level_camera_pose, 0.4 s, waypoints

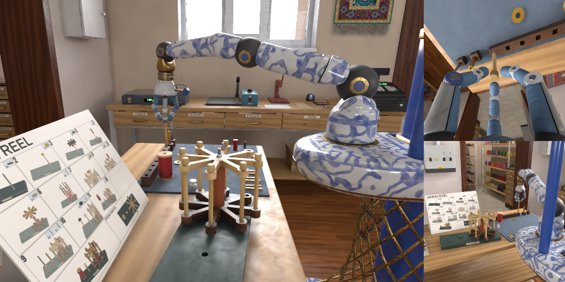R -184 240 1146, -6 100 3, -80 -3 -60, 24, tips 0 -20 147, 18 10 147, -18 10 146. Base. Camera 405, 0 28 96, 100 0 0
R454560537494600503420497440024t500500500i500500500m500500500 B500500500

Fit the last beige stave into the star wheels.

R454561537494600503420497440000t500508500i492496500m506496500
